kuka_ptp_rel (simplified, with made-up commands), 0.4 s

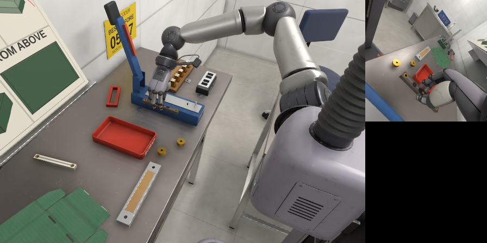R joints 132 60 34 99 -33 -59 -82, 450 -200 86, 0 0 -100, -1 100 0, 9, tips 12 27 104, 20 48 106, 5 49 105, -9 33 49. Torso joints 695. Base. Camera 186 395 645, 21 -69 -69, -92 -38 10

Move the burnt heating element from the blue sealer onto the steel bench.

PTP_REL {A1 -9.37, A2 -0.87, A3 2.00, A4 -1.66, A5 -0.67, A6 5.45, A7 -3.90}
GRIP(0.0)
SET_ring({ring_x 0.0, ring_y 1.0, ring_z -0.8})
SET_torso({t1 1.9})
